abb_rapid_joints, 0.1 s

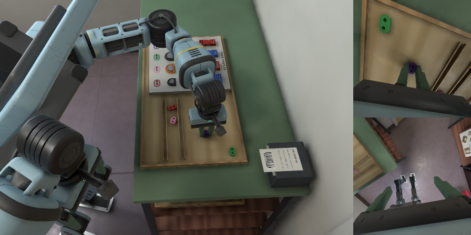R joints 162 39 -83 106 -52 110 -105, 396 -173 311, 0 0 -100, 0 -100 0, 110. L joints 127 40 -93 92 -88 89 -13, 568 215 24, 0 0 -100, -91 -41 0, 18. Torso joints 294. Base. Camera 641 -337 907, -17 55 -82, 96 27 -2
T_ROB_R: MoveAbsJ [161.6,39.5,-83.0,105.7,-51.9,109.6,-105.1], vmax, fine, tool0;
T_ROB_R: g_MoveTo 110.0;
T_ROB_L: MoveAbsJ [126.8,39.5,-93.1,92.2,-88.2,88.6,-13.1], vmax, fine, tool0;
T_ROB_L: g_MoveTo 18.3;
Set_torso [293.7];
Set_base [0.0,0.0,0.0];

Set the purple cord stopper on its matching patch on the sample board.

T_ROB_L: MoveAbsJ [127.1,39.5,-92.9,92.2,-88.0,88.9,-13.1], vmax, fine, tool0;
T_ROB_L: g_MoveTo 0.3;
